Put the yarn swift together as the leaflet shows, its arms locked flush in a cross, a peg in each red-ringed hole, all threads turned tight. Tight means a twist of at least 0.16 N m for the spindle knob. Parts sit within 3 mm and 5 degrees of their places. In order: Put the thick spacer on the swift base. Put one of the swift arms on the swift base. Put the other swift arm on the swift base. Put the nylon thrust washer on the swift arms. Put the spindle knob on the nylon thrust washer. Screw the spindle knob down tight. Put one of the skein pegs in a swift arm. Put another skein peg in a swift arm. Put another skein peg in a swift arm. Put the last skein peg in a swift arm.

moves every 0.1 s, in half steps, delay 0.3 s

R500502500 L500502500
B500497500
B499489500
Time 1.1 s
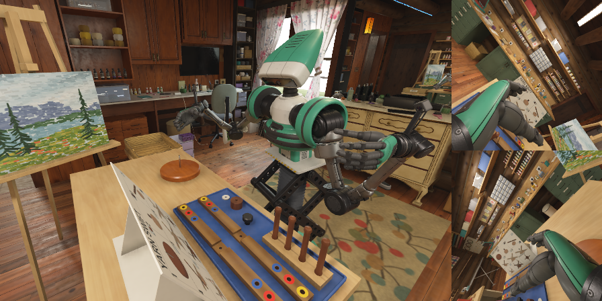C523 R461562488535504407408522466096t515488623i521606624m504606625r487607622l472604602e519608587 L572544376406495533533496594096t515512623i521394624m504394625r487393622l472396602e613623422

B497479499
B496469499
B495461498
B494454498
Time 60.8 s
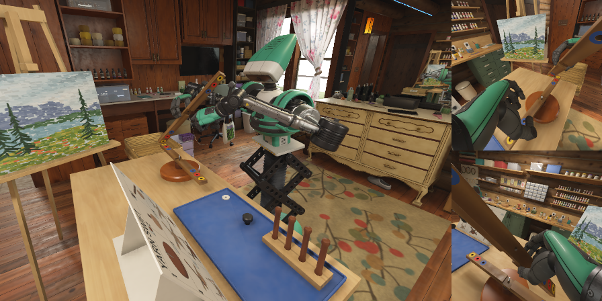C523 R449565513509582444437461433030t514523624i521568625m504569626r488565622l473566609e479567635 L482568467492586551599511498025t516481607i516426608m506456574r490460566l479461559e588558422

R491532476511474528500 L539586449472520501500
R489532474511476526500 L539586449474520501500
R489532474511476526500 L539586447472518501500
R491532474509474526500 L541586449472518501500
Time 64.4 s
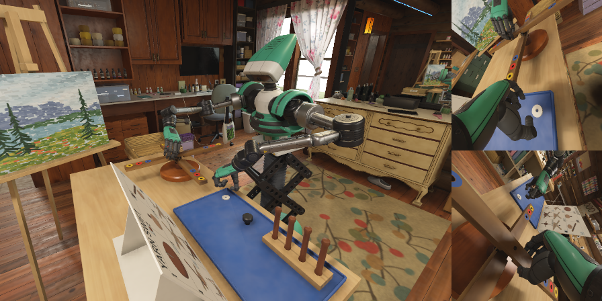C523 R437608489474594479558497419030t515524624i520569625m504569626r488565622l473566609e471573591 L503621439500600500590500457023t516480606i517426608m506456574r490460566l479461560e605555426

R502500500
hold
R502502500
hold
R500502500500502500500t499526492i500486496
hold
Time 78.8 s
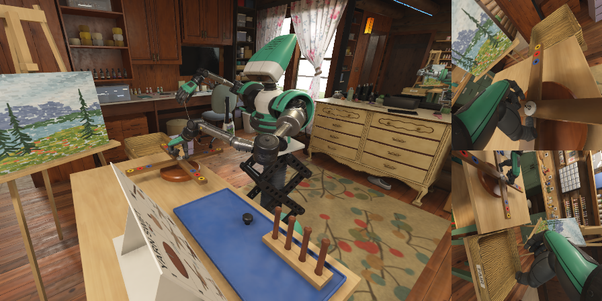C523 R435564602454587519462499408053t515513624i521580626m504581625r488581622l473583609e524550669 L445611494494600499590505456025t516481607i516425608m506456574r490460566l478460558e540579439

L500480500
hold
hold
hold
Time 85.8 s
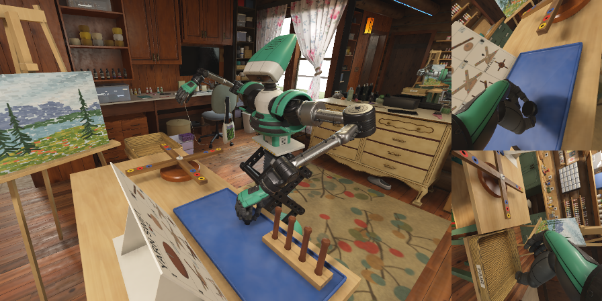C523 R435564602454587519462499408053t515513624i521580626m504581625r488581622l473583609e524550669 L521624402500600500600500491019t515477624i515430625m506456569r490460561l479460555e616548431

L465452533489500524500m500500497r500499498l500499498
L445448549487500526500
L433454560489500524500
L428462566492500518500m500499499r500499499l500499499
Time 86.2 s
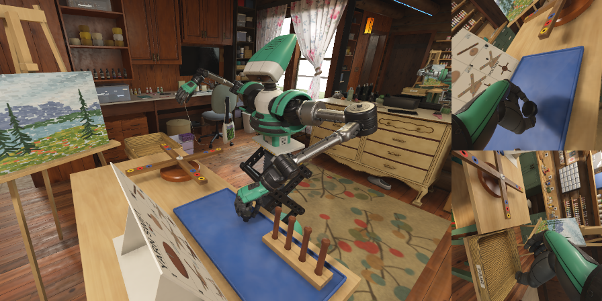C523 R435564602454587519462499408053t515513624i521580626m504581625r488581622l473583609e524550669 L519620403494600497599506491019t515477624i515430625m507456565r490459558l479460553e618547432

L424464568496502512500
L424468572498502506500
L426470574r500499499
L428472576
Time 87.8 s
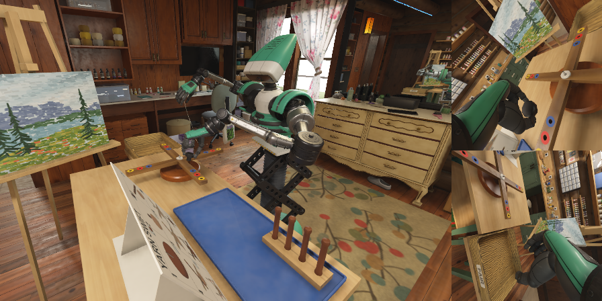C523 R435564602454587519462499408053t515513624i521580626m504581625r488581622l473583609e524550669 L463592466475596488597524490019t515477624i515430625m506455563r490458556l478458551e569572425

L448518581511500476500e401494558
L459528563511500476500
L475532537510500482500
L488524514508500490500
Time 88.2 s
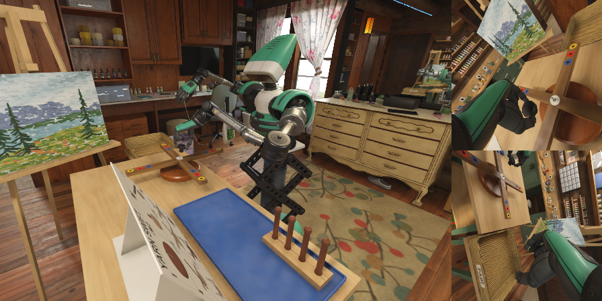C523 R435564602454587519462499408053t515513624i521580626m504581625r488581622l473583609e524550669 L451592485485599492599514491019t515477624i515430625m506455563r490458556l478458551e545574435

L498514502
L502504500
hold
hold
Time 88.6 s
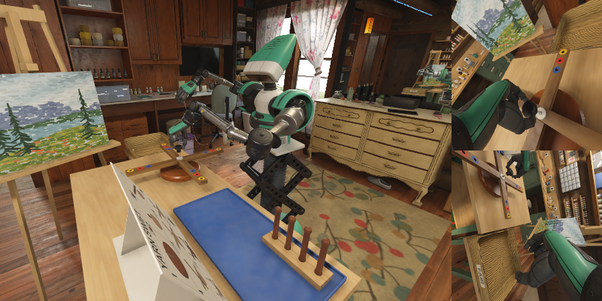C523 R435564602454587519462499408053t515513624i521580626m504581625r488581622l473583609e524550669 L445597495500600499600500492019t515477624i515430625m506455563r490458556l478458551e534575443

L500504500
L502510498
L502514498
L502514500
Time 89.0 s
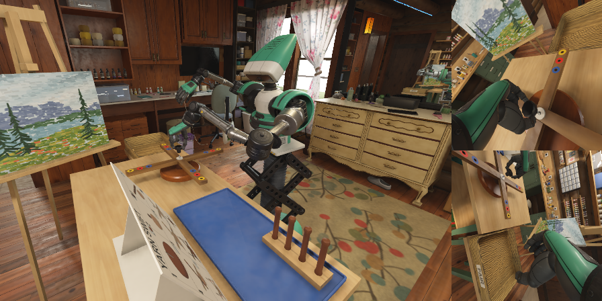C523 R435564602454587519462499408053t515513624i521580626m504581625r488581622l473583609e524550669 L446598495500600500600500491019t515477624i515430625m506455563r490458556l478458551e534575443

L502512500
L500510500
L500510500
L500512500
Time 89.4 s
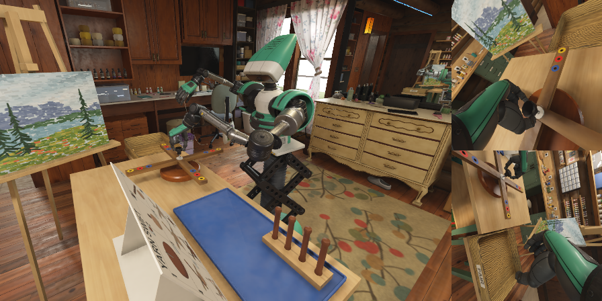C523 R435564602454587519462499408053t515513624i521580626m504581625r488581622l473583609e524550669 L446600495500600500600500492019t515477624i515430625m506455563r490458556l478458551e535576443

L500512500
L500512500498500500500
L502512500
L502510500
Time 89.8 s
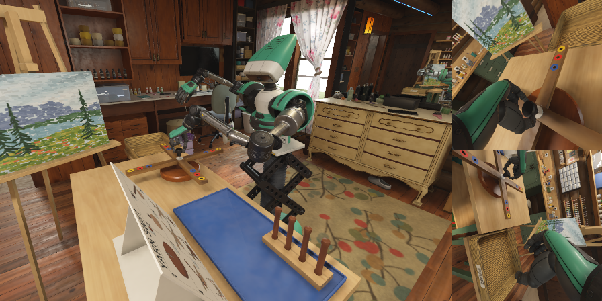C523 R435564602454587519462499408053t515513624i521580626m504581625r488581622l473583609e524550669 L446602495500600500600500491019t515477624i515430625m506455563r490458556l478458551e535577442

hold
hold
Lt501493499i501507499m500500501r500500501l500500501
Lt500503500i500498500m500500502r500501502
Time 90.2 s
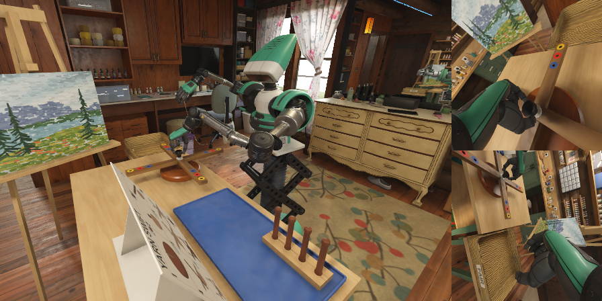C523 R435564602454587519462499408053t515513624i521580626m504581625r488581622l473583609e524550669 L446603495500600499600500491019t515477624i514429625m506455563r490458556l478458551e536578443

Lt500505500i500495500m500500503l500501502
L500504500r500501502
Li500498500m500500502r500500502l501501502
Lm500500502r500500502
Lr500500502l501500502
Lt500496500i500504500m500500502
Lt501491499i501509499
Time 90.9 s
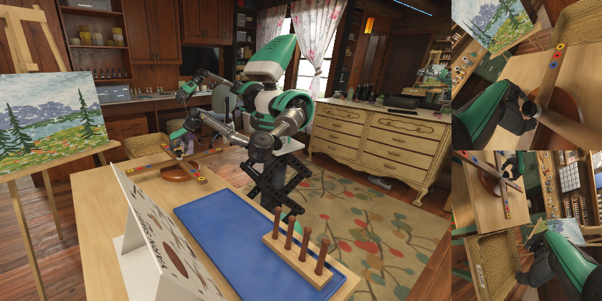C523 R435564602454587519462499408053t515513624i521580626m504581625r488581622l473583609e524550669 L446604495500600499600500491026t515481624i514425625m506455566r490459559l478459553e536578443

Lt500487498i501513498r500500501
Lt498488498i502512498
Lt497489498
Lt496489498i504511498m500500501l500500501
Lt495488498i505512497
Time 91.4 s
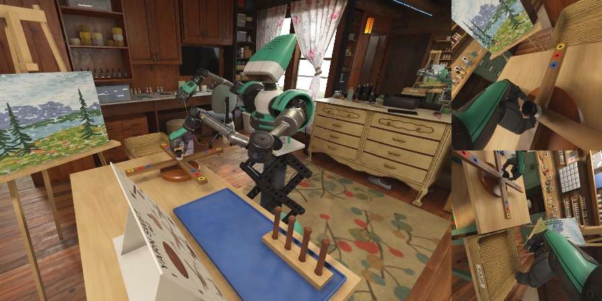C523 R435564602454587519462499408053t515513624i521580626m504581625r488581622l473583609e524550669 L446604495500600499600500491020t515477624i515429625m506455568r490459561l479459555e536578443

Lt494487498i506513497
Lt494486498i506514497
Lt495484499i505514498
Lt497484499i504515498
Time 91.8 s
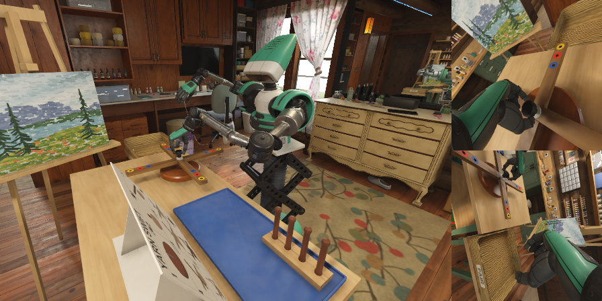C523 R435564602454587519462499408053t515513624i521580626m504581625r488581622l473583609e524550669 L446604495500600499600500492019t511476624i518429626m506455569r490459561l478459556e536578443

Lt499484499i501515497
Lt496496499i504505499r500500501
Lt495501500i504501500
Lt495503500i503498500
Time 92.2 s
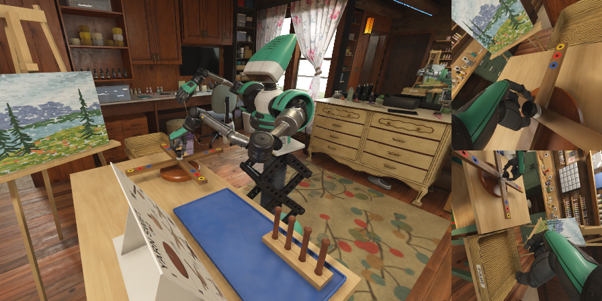C523 R435564602454587519462499408053t515513624i521580626m504581625r488581622l473583609e524550669 L446604495500600499600500492013t500472625i529433626m506455569r490459561l478459556e535578443

Lt499505500i500496500
Lt507508500i493492500
Lt515510500i485491500
Lt518508500i482493500
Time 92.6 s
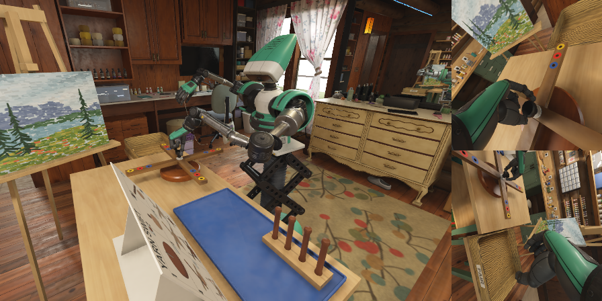C523 R435564602454587519462499408053t515513624i521580626m504581625r488581622l473583609e524550669 L446604495500600499600500492010t494470624i535436626m506455569r490459562l478459556e536578443

Lt513503499i487498499
Lt507495499i494505499
Lt503489498i499511498
Lt502487498i501513498
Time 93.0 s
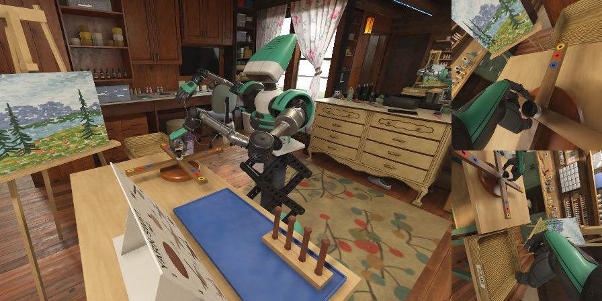C523 R435564602454587519462499408053t515513624i521580626m504581625r488581622l473583609e524550669 L446604495500600499600500491023t508479625i521426626m506455569r490459562l478459556e536578443

Lt499489498i502512498
Lt497489498i503512498
Lt496488498i505512498
Lt495487499i506512498
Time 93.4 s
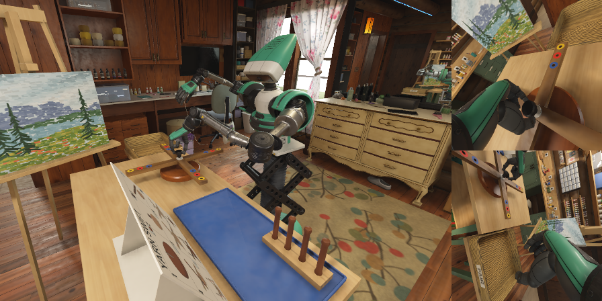C523 R435564602454587519462499408053t515513624i521580626m504581625r488581622l473583609e524550669 L446604495500600499600500491020t514477624i515429625m507455569r490459562l478459556e536578443

Lt494486499i506513498
Lt495485498i505514497
Lt497484498i504515497
Lt499484499i502515497
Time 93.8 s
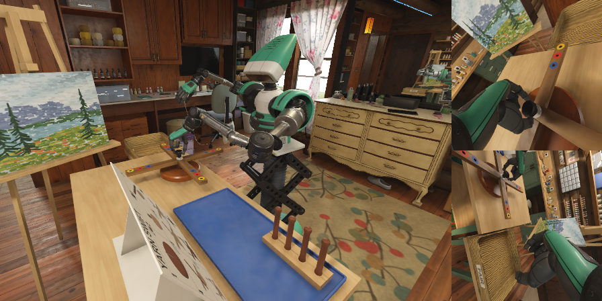C523 R435564602454587519462499408053t515513624i521580626m504581625r488581622l473583609e524550669 L446604495500600499600500492018t508476624i521430626m507455569r490459562l478459556e536578443

Li500514497
Lt496498500i503502500
Lt495501500i504499500
Lt497503500i502497500
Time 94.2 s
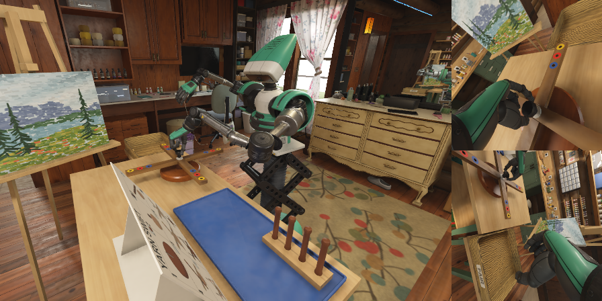C523 R435564602454587519462499408053t515513624i521580626m504581625r488581622l473583609e524550669 L446604495500600499600500492010t498470624i531435626m507455569r490459562l478459556e535578443

Lt504507500i497494500
Lt512509500i488491500
Lt518509500i483492500
Lt516505500i485496500
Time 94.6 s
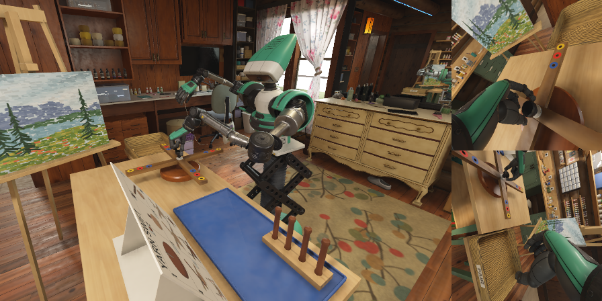C523 R435564602454587519462499408053t515513624i521580626m504581625r488581622l473583609e524550669 L446604495500600499600500492011t493471624i534434626m507455569r490459562l478459556e536578443

Lt510499499i491503499
Lt504491499i497509499
Lt502488498i500513498
Lt499489498i502512498
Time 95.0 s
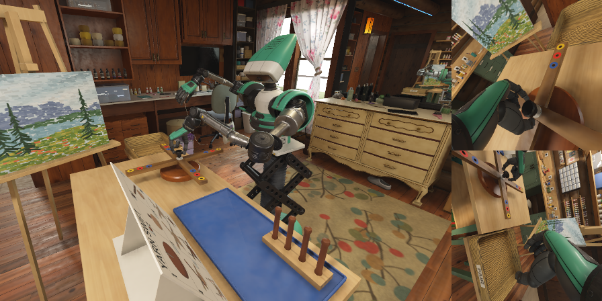C523 R435564602454587519462499408053t515513624i521580626m504581625r488581622l473583609e524550669 L446604495500600499600500491024t512480625i517426626m507455569r490459562l478459556e536578443

Lt498489498
Lt496489498i504511498
Lt495488498i505512497
Lt494487498i506513497
Lt494485498i506514497
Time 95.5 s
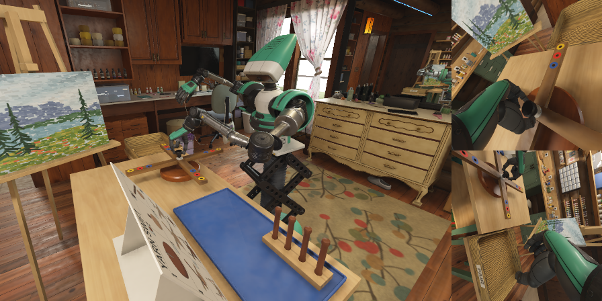C523 R435564602454587519462499408053t515513624i521580626m504581625r488581622l473583609e524550669 L446604495500600499600500491020t514477624i515429625m507455569r490459562l478459556e536578443

Lt495484499i505514498
Lt497484499i503515498
Lt500485499i501514497
Lt496497500i503504500
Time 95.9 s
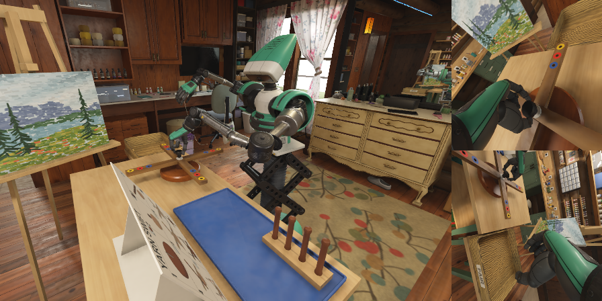C523 R435564602454587519462499408053t515513624i521580626m504581625r488581622l473583609e524550669 L446604495500600499600500492017t505475624i524431625m507455569r490459562l478459556e536578443

L500504498t495500499i504500499
Lt496502499i504498499
Lt501505500i499496500
Lt509509500i491492500
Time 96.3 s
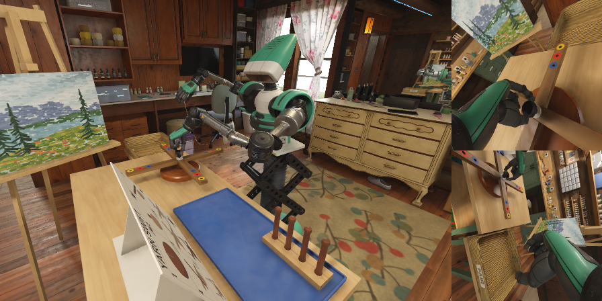C523 R435564602454587519462499408053t515513624i521580626m504581625r488581622l473583609e524550669 L446604495500600499600500492009t497470625i532436626m507455569r490459562l478459556e536578443

Lt517510500i484491500
Lt518507500i483493500
Lt512501500i489499500
Lt506494499i495507499
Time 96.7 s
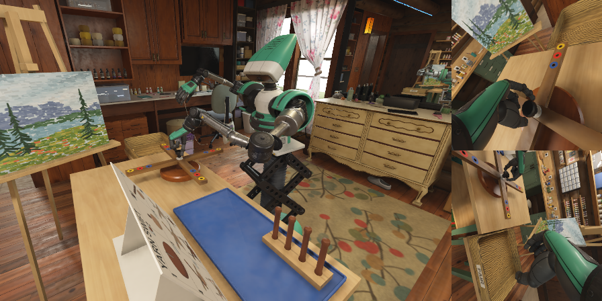C523 R435564602454587519462499408053t515513624i521580626m504581625r488581622l473583609e524550669 L446604495500600499600500492016t497474624i532432626m507455569r490459562l478459556e536578443

Lt502488498i499513498
Lt499488498i501513498
Lt498489498
Lt497489498i504511498
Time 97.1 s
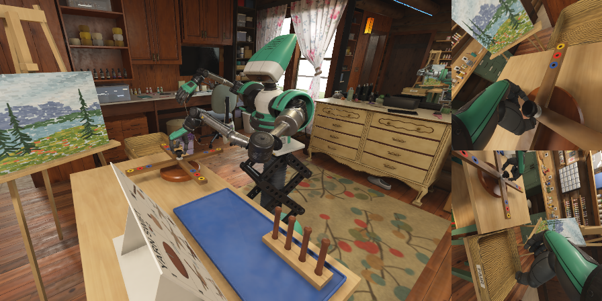C523 R435564602454587519462499408053t515513624i521580626m504581625r488581622l473583609e524550669 L446604495500600499600500492022t514478624i515427625m507455569r490459562l478459556e536578443

Lt496488498i505512497
Lt494487498i506513497
Lt494486498i506513497
Lt495485499i506514498
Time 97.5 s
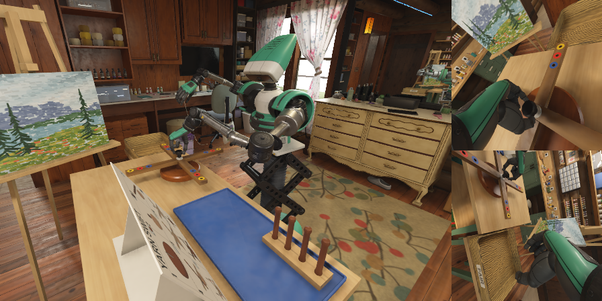C523 R435564602454587519462499408053t515513624i521580626m504581625r488581622l473583609e524550669 L446604495500600499600500492019t512477624i517429626m507455569r490459562l478459556e536578443

Lt496484499i504515497
Lt498484499i501515497
Lt495496500i503505500
Lt496499500i503502500
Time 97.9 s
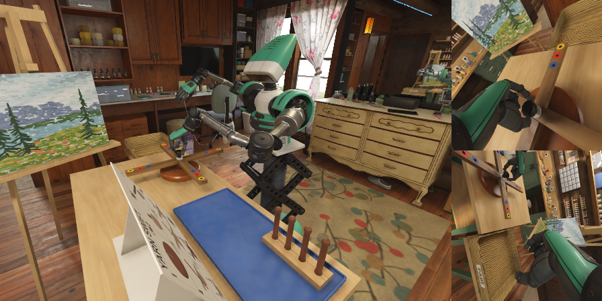C523 R435564602454587519462499408053t515513624i521580626m504581625r488581622l473583609e524550669 L446604495500600499600500492014t502473624i528432626m507455569r490459562l478459556e536578443

Lt496502499i504499500
Lt499503500i501497500
Lt505507500i494493500
Lt513510500i486491499
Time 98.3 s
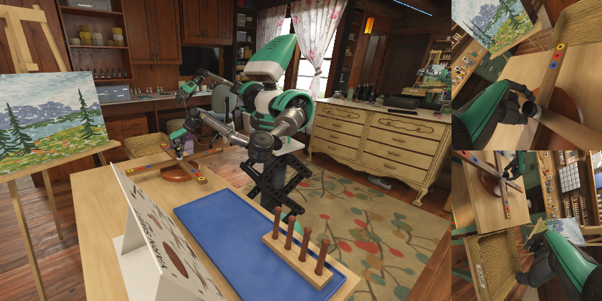C523 R435564602454587519462499408053t515513624i521580626m504581625r488581622l473583609e524550669 L446604495500600499600500492010t495470624i534436626m507455569r490459562l478459556e536578443

Lt518509500i482492500
Lt515504500i486497500
Lt509497499i493504499
Lt504490498i499511498
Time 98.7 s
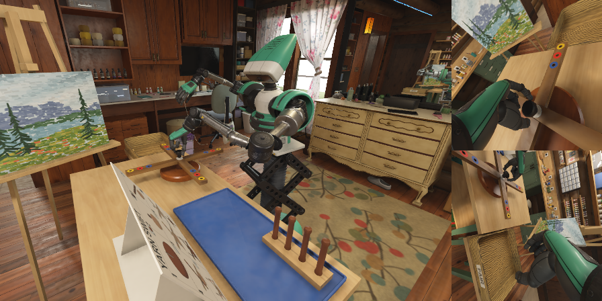C523 R435564602454587519462499408053t515513624i521580626m504581625r488581622l473583609e524550669 L446604495500600499600500492021t503477625i525428625m507455569r490459562l478459556e536578442

Lt502487498i501513498
Lt499489498
Lt497489498i502511498
Lt496489498i504512498
Lt495488498i506512497
